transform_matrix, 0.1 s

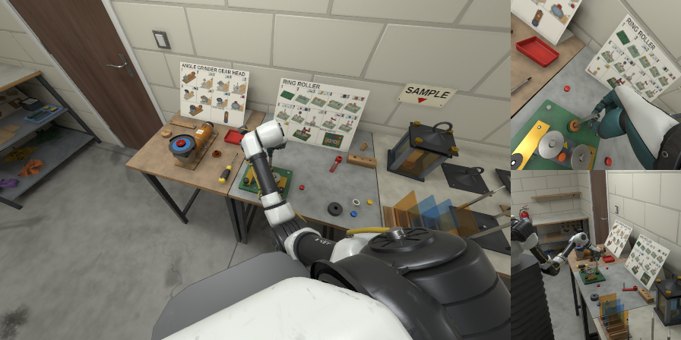R 527 -293 137, 0 0 -100, 75 -66 0, 1, tips 15 36 124, 16 59 125, 7 45 63, -10 43 56, -22 42 51. Base. Head -22 52. Camera 61 -31 701, 57 -23 -79, -38 -93 0
matrix: 0.657 0.754 -0.002 0.527 0.754 -0.657 -0.001 -0.293 -0.002 -0.001 -1.000 0.137; gripper: 0.001; thumb: 0.015 0.036 0.124; index: 0.016 0.059 0.125; middle: 0.007 0.045 0.063; ring: -0.010 0.043 0.056; little: -0.022 0.042 0.051
base: 0.000 0.000 0.000
head: -0.385 0.908

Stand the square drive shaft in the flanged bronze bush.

matrix: 0.658 0.753 -0.002 0.528 0.753 -0.658 -0.001 -0.293 -0.002 0.000 -1.000 0.131; gripper: 0.000; thumb: 0.016 0.049 0.120; index: 0.018 0.046 0.121; middle: 0.006 0.045 0.063; little: -0.021 0.041 0.051
